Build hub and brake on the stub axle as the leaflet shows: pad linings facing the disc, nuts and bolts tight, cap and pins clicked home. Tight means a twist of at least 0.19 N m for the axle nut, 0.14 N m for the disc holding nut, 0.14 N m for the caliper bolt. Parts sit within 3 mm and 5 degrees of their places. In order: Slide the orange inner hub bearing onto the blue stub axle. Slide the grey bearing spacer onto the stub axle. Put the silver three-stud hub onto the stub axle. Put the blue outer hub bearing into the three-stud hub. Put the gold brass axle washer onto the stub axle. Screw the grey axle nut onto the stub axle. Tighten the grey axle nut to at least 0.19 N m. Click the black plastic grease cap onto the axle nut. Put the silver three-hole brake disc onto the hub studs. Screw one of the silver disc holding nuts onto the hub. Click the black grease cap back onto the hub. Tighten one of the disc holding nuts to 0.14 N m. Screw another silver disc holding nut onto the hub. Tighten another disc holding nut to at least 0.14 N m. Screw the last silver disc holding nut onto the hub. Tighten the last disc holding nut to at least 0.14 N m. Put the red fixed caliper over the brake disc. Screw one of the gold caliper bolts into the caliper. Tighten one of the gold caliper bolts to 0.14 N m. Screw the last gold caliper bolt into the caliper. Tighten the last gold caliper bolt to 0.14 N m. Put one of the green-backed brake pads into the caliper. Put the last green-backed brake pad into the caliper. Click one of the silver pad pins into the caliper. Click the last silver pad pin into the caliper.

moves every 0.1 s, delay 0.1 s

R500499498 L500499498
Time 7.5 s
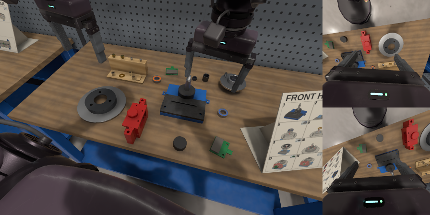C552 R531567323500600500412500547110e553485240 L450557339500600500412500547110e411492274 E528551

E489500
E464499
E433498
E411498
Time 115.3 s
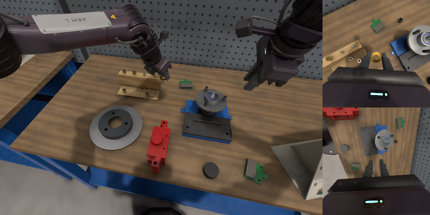C551 R559571327500596529522472593019e613511258 L510606378534588532569500427033e431529305 E500550

L552496478500509500500
L552495478500509499500
L552495478500509499500
L552495478501509499500e539499498
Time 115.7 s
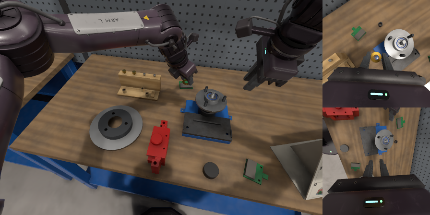C551 R558571327500596529522472593019e613511258 L533605368538588526558499418033e446529306 E500550

L550496479501508499500
L543499482501507499500
L533504485500506499500
L519509491500504499500
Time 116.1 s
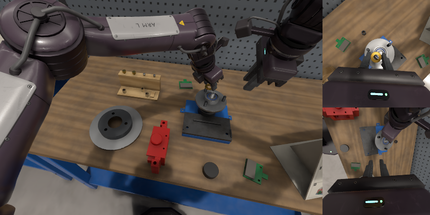C551 R558571327500596529522472593019e612511258 L552605361542588522548499413033e460530304 E500550

L506512496
R498499499 L500508498
hold
hold
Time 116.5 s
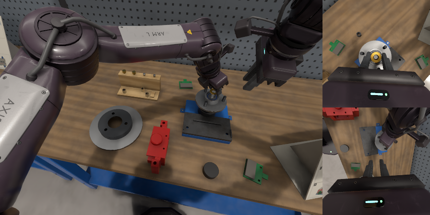C551 R558571327500596529522472593019e613510258 L555609360543588522547499412033e462533304 E500550

hold
hold
L498502499
L498505499
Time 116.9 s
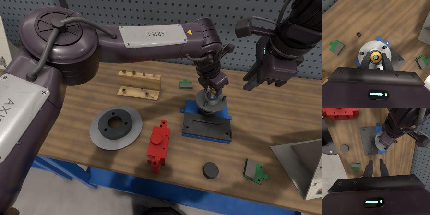C551 R558571327500596529522472593019e612511258 L555609360543588522547499412033e462533304 E500550

L498507499
L498506499
L499506499
L499506498
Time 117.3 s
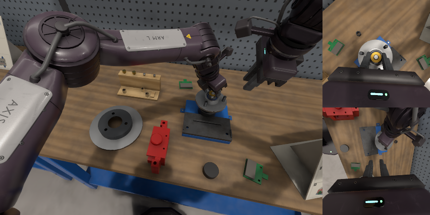C551 R558571327500596529522472593019e613511258 L555612360543588522547499412033e462535305 E500550

L499506498
L498505499
L498503499
hold
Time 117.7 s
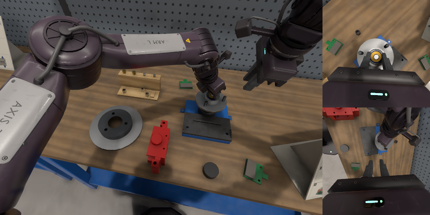C551 R558571327500596529522472593019e613511258 L555615360543588522547499412032e462536305 E500550

hold
L499499499501500500511
hold
hold
hold
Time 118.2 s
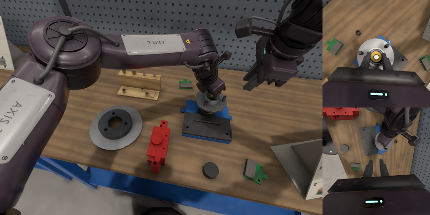C551 R558571327500596529522472593019e613511258 L554615360542588523547500412033e462536305 E500550

hold
hold
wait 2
L499491498
L497482498
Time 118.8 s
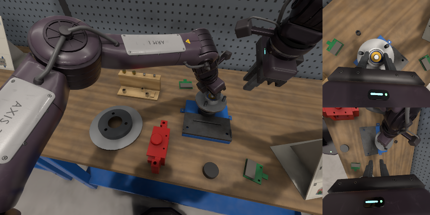C551 R558571327500596529522472593019e613511258 L554614360542588523547500412043e462535305 E500550

L488476495499498500500
L476475492498496501500
L461476489498493502500
R498500500500501500500 L449480485497491504500
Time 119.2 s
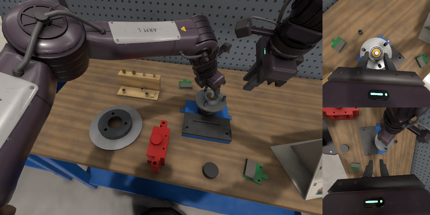C551 R558571327500596529522472593019e612511258 L547604358541588523551499414043e451528305 E500550

R499505505500505501500 L445482483497490504500
R501511513500511502525 L445483483497490504500
R503520523501519504500 L445483483497490504500e461484489
R504528531501526505500 L444483484497490504500e462485486
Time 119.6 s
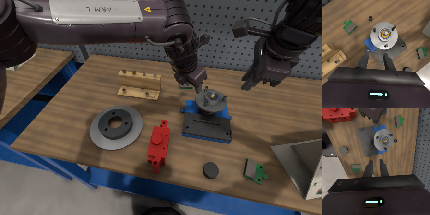C551 R559575332501596529534472590019e611511262 L524596351532591525563499423043e432520301 E500550

R505534538501531506500 L444484484497490504500e463488484
R505537543502535507500 L444483483497490504500
R505539545503537507500 L444483483498490504500
R505539546503537507500 L444483483498489504500
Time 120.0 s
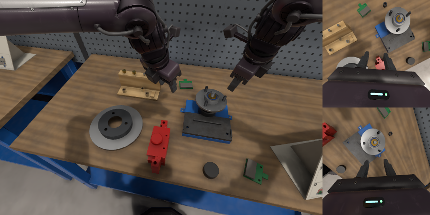C551 R562590349506596528574477563044e605515276 L500589344523594526574500433043e415515293 E500550

R505539546504537507500 L444483483498489504500e468490475
R506539545505537507500 L445483483498490504500e471485469
R506539545505537507500 L445482482499490504500e474483464
R506539545506536507500 L444482482499489504500e477484461
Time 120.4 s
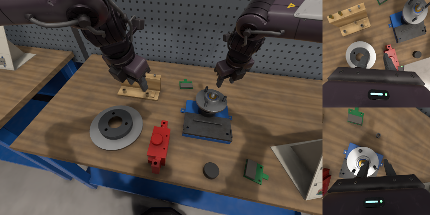C551 R565608370512595528598484511044e594525292 L476581337514595528584503446043e400510278 E500550

R505538545507536507500 L444483483499489504500e478489462
R505538544507535507500 L446483484499490504500e478498468
R504535537506530505500 L452485486500491503500e481504475
R503531527505522504500 L461488488500492503500
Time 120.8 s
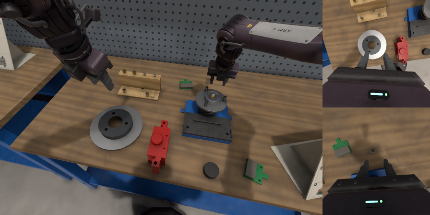C551 R568626389517595528591496459044e579540304 L453574331505596529591508459043e390509263 E500550

R502525515504513503500 L471491490500494502500
R501518505502505501500 L482493493500496502500
R501509500501501500500 L492496496
R501502499 L498498498
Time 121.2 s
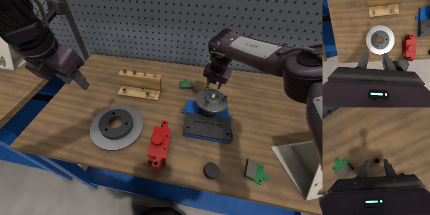C551 R568636396519594528583500444044e573548307 L442571328501595530594510467043e386511258 E500550

hold
hold
hold
hold
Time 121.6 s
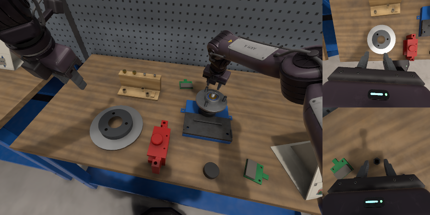C551 R568636396519594528583500444044e573548307 L441571328500596529594510467043e386511258 E500550

hold
R501498497 L502500498
hold
R501499498 L501499499
hold
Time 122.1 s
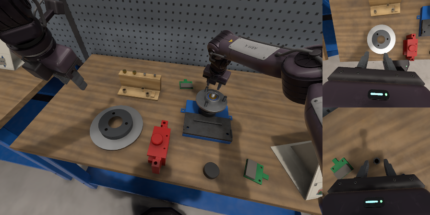C551 R568636396519594528583500444044e574548307 L442571328500596529594510467043e386510259 E500550

hold
R501506498500503500500
R501513498500505500500
R500519498500505500500
R501520498500505500500
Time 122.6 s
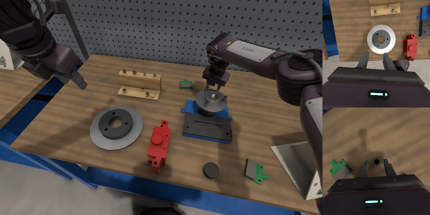C551 R569640396520594527580500440044e570552308 L442571328500596529594510467043e386510259 E500550

R500517497
R501511498
R501505498
hold
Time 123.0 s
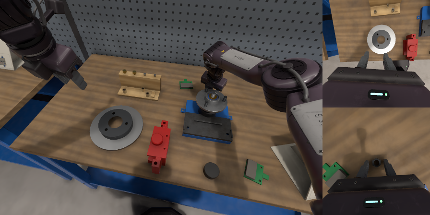C551 R569647396521594526578500437044e568556308 L442571328500596529594510467043e386510258 E500550

hold
R501498498501500500460
R501499498500500500460
R500499497500500500460
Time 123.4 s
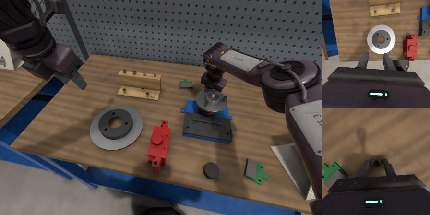C551 R569647396521594527578500437044e568556308 L442571328500596529594510467043e386510258 E500550

hold
hold
R501499498500500500466
hold
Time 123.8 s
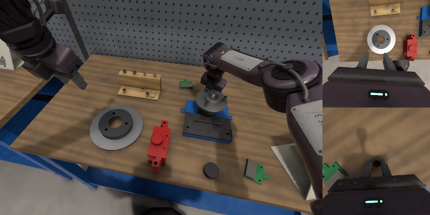C551 R569647396521594527578500437023e568556308 L442571328500596529594510467043e386510259 E500550

hold
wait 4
R501498498 L501498498
R501493498e495496501 L501493498e502492502
R500485497e495488501 L500486499e502484502
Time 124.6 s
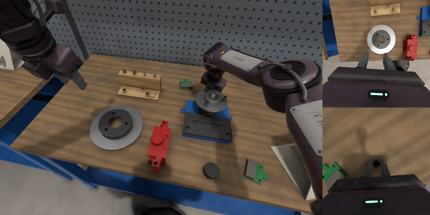C551 R569647396522594526578500437023e568555308 L442570327500596529594510467043e387509258 E500550

R500479497e495483501 L500479498e502479502
R501475497e496480501 L501475498e503477502
R501473498e496480501 L501474499e503477503
R501475498e496481501 L501475499e503477503
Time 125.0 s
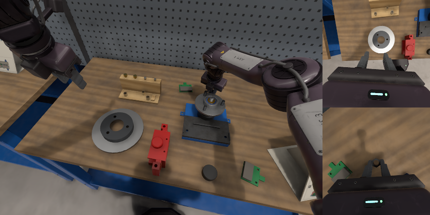C551 R569645396521594527578500437023e569553308 L442569328500596529594510467043e387508258 E500550

R500478497e495483501 L500478499e502479503
R500479497e495484501 L500480499e502479503
R501480498e494484501 L500480498e501479503
R501479498e494483501 L501479498e502478503
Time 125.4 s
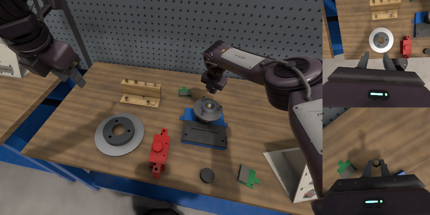C551 R569645395521594527578500437023e569553308 L442569328500596529594510467043e387508258 E500550

R500478497e495483501 L501479498e502479503
R500478497e495483501 L501479498e502479503
R501479497e494483501 L501479499e502479503
R501482498e493485501 L500482499e502480503
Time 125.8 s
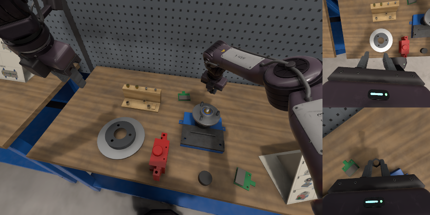C551 R569645395522594527578500437023e569553308 L442569327500596529594510467043e387508258 E500550

R500486498e492489501 L500487498e500482504
L501493498
hold
hold
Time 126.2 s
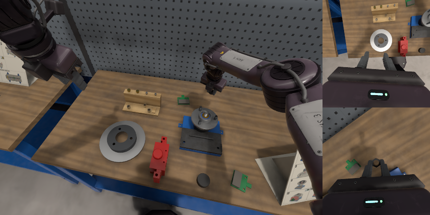C551 R569648396522594526578500437023e568556308 L442571327500596529594510467043e386511258 E500550

hold
hold
R500497493499495500500
R498496490497488500500
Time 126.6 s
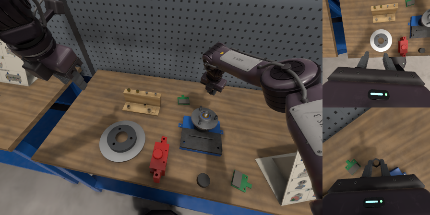C551 R568647395521594526579500438023e570555307 L442571327500596529594510467043e386510258 E500550

R496495486494481501500
R494494481493475501500
R494493477493468501500e524488493 L500499499
R492492475493463502500
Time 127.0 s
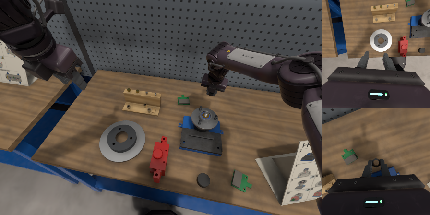C551 R566645389512596524594496467023e580549305 L442571327500596529594510467043e386510258 E500550

R491492474494461503500
R491492474495461503500e522493490
R491491475497460503500
R490492475498460504500
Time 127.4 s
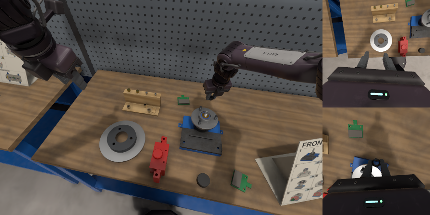C551 R562642379496598518597499526023e591544300 L442571328500596529594510467043e386510258 E500550

R491492474500460505500e518496489
R491492474502461505500e519498488
R491492475504461506500
R491493475505462506500e515500489
